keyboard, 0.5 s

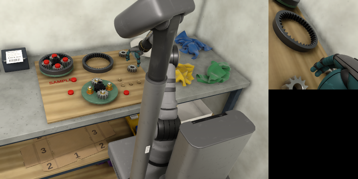R 67 748 1153, 0 100 0, -72 1 69, 66, tips 13 0 105, 20 78 105, 5 78 105. Base. Camera 814, 6 63 77, 100 -10 0

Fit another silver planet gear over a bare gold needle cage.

> a1 f7
